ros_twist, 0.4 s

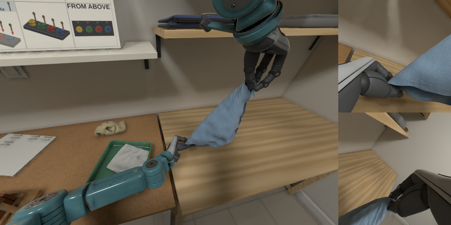R 403 -293 427, 1 -17 -98, 5 -98 17, 0, tips 16 41 124, 22 51 126, 3 45 123. L 470 -188 116, 5 -95 -32, -100 -5 0, 0, tips 15 -43 125, 22 -50 126, 7 -48 125. Base. Head -12 38. Camera 178 -18 551, 77 -16 -62, -21 -98 0

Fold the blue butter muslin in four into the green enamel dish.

right_twist: {linear: {x: 0.000, y: 0.000, z: 0.000}, angular: {x: 0.00, y: 0.00, z: 0.00}}
right_gripper: {position: 0.000}
right_thumb: {thumb_x: 0.000, thumb_y: 0.000, thumb_z: 0.000}
right_index: {index_x: 0.000, index_y: 0.000, index_z: 0.000}
right_middle: {middle_x: 0.000, middle_y: 0.000, middle_z: 0.000}
left_twist: {linear: {x: -0.002, y: 0.025, z: -0.002}, angular: {x: 0.05, y: 0.01, z: 0.00}}
left_gripper: {position: 0.000}
left_thumb: {thumb_x: 0.000, thumb_y: 0.000, thumb_z: 0.000}
left_index: {index_x: 0.000, index_y: 0.000, index_z: 0.000}
left_middle: {middle_x: 0.000, middle_y: 0.000, middle_z: 0.000}
cmd_vel: {linear: {x: 0.000, y: 0.000}, angular: {z: 0.000}}
head: {pan: 0.00, tilt: 0.00}
